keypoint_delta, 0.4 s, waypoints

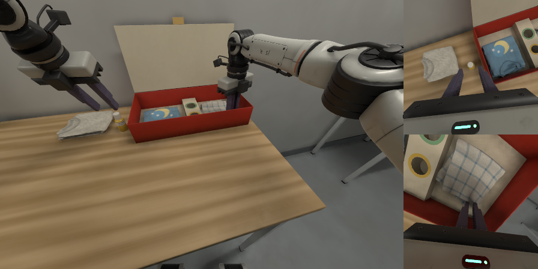R 123 330 463, 4 100 -3, 81 -1 59, 12. L -305 222 373, -3 90 43, 100 0 7, 47. Base. Head 0 43. Camera 1169, 0 68 73, 100 0 0

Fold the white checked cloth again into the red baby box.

R499504501502500499494501494 L500500500 B500500500
